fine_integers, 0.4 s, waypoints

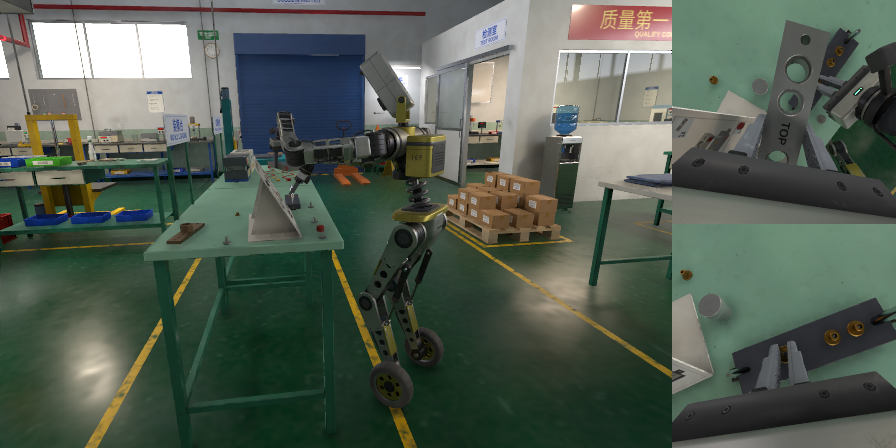R 587 112 66, 45 31 -84, 57 -82 0, 11. L 534 228 220, 23 -10 -97, -41 -91 0, 50. Base. Camera -716 1531 424, 57 -78 -26, -81 -58 -2
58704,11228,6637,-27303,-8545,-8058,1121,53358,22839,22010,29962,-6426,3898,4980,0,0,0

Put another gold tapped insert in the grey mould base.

58508,11141,6264,-27306,-8531,-8095,0,53181,22808,22662,29959,-6428,3955,3800,-25,2,-1
